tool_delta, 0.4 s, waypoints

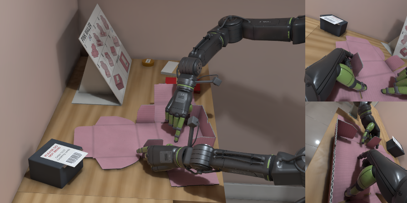R 120 859 1368, -1 100 -1, -36 -1 -93, 74, tips 15 -16 121, 15 104 124, 6 43 74, -10 40 66, -21 39 60. L 33 846 1227, -11 52 84, 99 1 12, 63, tips 15 6 124, 15 -101 125, 6 -43 74, -10 -40 66, -21 -39 60. Base. Camera 872, 1 48 88, 100 -3 0

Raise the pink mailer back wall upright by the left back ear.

R501496514501501500485t499509502i501487503m500500500r500500500l500500500 L523519487498523498498t500500500i500504501m500500500l500500500 B500500500
